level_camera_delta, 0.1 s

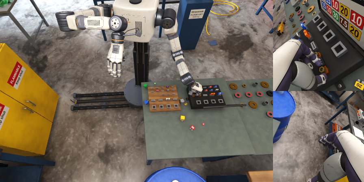R -111 639 524, 0 100 0, -22 0 -98, 96, tips 15 -12 123, 21 106 124, 4 106 125, -13 107 122, -28 104 102. L 419 1058 576, 0 100 0, -100 0 3, 9, tips 15 -30 124, 15 -64 125, 6 -43 74, -10 -40 66, -22 -39 59. Base. Camera 2019, -3 86 50, 100 4 0

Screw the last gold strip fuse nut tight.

R500500500 L500503500501500501500t500501501i500500500m500500500r500500500l500500500 B500500500
